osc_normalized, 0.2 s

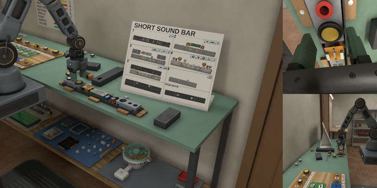R 388 -94 69, -1 -1 -100, 100 2 -1, 51. Base. Camera -519 -1153 695, 72 52 -46, 60 -80 4

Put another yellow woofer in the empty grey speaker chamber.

[0.000, 0.000, 0.020, 0.000, 0.000, 0.000, -0.09, 0.000, 0.000, 0.000]
